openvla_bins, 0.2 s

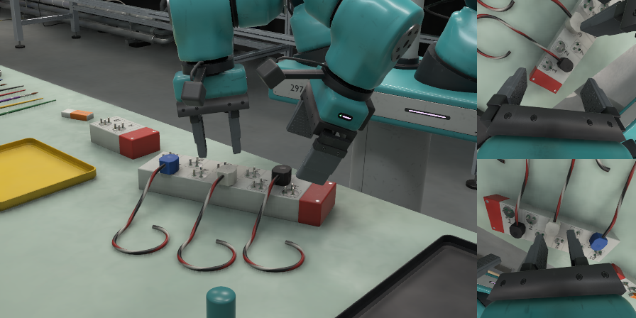R -27 -21 874, 12 94 30, -99 13 1, 36. L 91 -14 835, -38 75 54, -5 -60 80, 94. Camera 403, 1 -92 -38

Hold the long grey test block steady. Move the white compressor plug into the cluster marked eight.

131 130 126 134 151 143 97 131 128 124 127 147 149 255
